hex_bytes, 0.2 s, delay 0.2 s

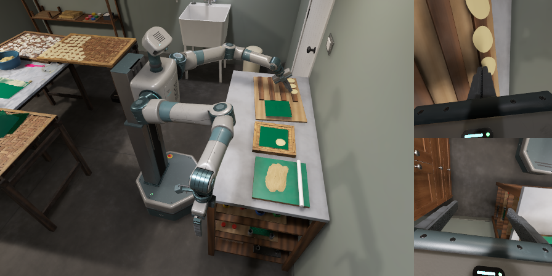R -26 921 440, 0 100 0, 26 0 96, 128. L 606 1072 1507, 60 80 -6, 80 -60 -8, 2. Base. Camera 1971, -1 72 69, 100 1 0

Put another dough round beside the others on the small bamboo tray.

8008008008008008000007FF86E775800800800F84800800800
